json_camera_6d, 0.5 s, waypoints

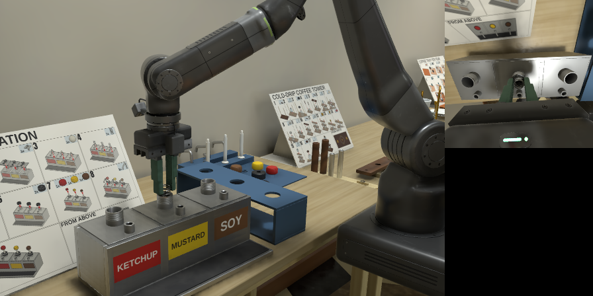R -117 77 960, -1 96 28, 69 -19 69, 22. Base. Camera 503, 1 -96 -28
{"arm": {"position": [-0.117, 0.077, 0.960], "rotation": [-0.721, -0.201, 0.664, 0.693, -0.195, 0.694], "gripper": 0.022}, "base": [0.000, 0.000, 0.000]}

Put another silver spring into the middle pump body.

{"arm": {"position": [-0.117, 0.081, 0.962], "rotation": [-0.720, -0.202, 0.664, 0.694, -0.192, 0.694], "gripper": 0.039}, "base": [0.000, 0.000, 0.000]}
